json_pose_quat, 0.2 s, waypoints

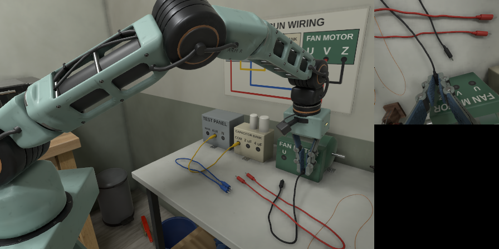R 679 197 68, 14 12 -98, -63 78 1, 10. Base. Camera 330 -382 447, 3 94 -35, 100 -6 -8
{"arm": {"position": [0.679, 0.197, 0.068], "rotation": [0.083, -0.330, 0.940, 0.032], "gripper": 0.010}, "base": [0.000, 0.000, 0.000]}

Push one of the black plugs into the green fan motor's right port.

{"arm": {"position": [0.685, 0.201, 0.068], "rotation": [0.094, -0.330, 0.939, 0.038], "gripper": 0.000}}
